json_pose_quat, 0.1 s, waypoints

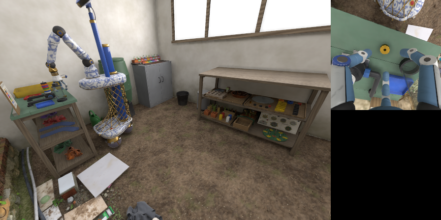R 388 -30 888, 0 -1 -100, 19 98 -1, 71, tips 0 -43 146, 38 22 146, -38 22 147. Base. Camera 484 1710 1242, -59 -66 -46, -72 69 -7
{"arm": {"position": [0.388, -0.030, 0.888], "rotation": [0.000, 0.094, 0.996, -0.003], "gripper": 0.071, "thumb": [0.000, -0.043, 0.146], "index": [0.038, 0.022, 0.146], "middle": [-0.038, 0.022, 0.147]}, "base": [0.000, 0.000, 0.000]}

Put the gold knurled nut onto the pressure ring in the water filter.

{"arm": {"position": [0.389, -0.031, 0.874], "rotation": [0.001, 0.095, 0.995, -0.003], "gripper": 0.066, "thumb": [0.000, -0.038, 0.147], "index": [0.033, 0.019, 0.147], "middle": [-0.034, 0.020, 0.147]}}
